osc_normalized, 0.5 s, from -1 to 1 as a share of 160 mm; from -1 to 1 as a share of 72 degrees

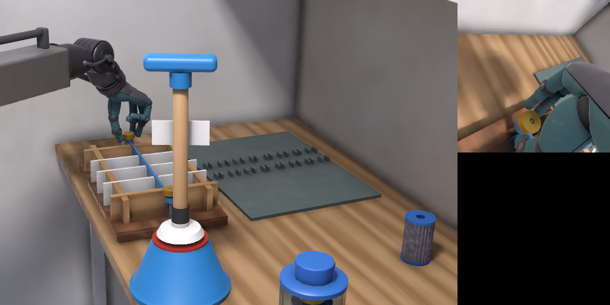R 639 464 88, 0 -1 -100, 82 57 -1, 33, tips 14 23 122, 24 71 123, 6 71 123, -8 29 73, -18 31 64. Base. Camera 329 -1124 683, 30 88 -37, 95 -32 2

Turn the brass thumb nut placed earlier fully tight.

[-0.004, -0.004, -0.001, 0.000, 0.004, 0.816, 0.56, 0.005, 0.039, 0.000, 0.000, -0.047, 0.000, 0.000, -0.030, 0.000, 0.001, 0.007, 0.026, -0.003, 0.009, 0.019, 0.000, 0.000, 0.000]
